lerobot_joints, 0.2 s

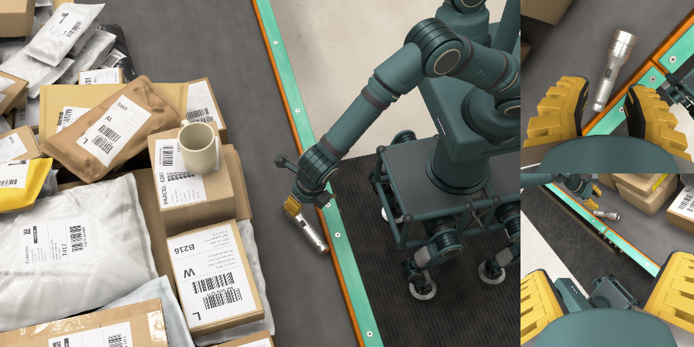R joints -4 -1 -1 102 26 63 128, 480 -143 489, 28 69 -67, 74 -60 -31, 87. L joints -14 43 -37 93 24 43 90, 604 271 140, 12 -17 -98, -86 -52 -2, 39. Torso joints 97. Camera 866 1208 1679, -10 -56 -82, -98 22 -3
{"right_j1.pos": -4.1, "right_j2.pos": -1.3, "right_j3.pos": -0.8, "right_j4.pos": 101.7, "right_j5.pos": 26.3, "right_j6.pos": 63.1, "right_j7.pos": 128.2, "right_grip.pos": 100, "left_j1.pos": -14.1, "left_j2.pos": 42.6, "left_j3.pos": -37.2, "left_j4.pos": 93.3, "left_j5.pos": 23.5, "left_j6.pos": 43.1, "left_j7.pos": 90.3, "left_grip.pos": 45, "t1.pos": 97.2}

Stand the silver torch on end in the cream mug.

{"right_j1.pos": -4.1, "right_j2.pos": -1.3, "right_j3.pos": -0.8, "right_j4.pos": 101.7, "right_j5.pos": 26.3, "right_j6.pos": 63.1, "right_j7.pos": 128.2, "right_grip.pos": 100, "left_j1.pos": -11.6, "left_j2.pos": 46.4, "left_j3.pos": -35.3, "left_j4.pos": 93.1, "left_j5.pos": 23.4, "left_j6.pos": 41.3, "left_j7.pos": 86.9, "left_grip.pos": 43, "t1.pos": 97.3}
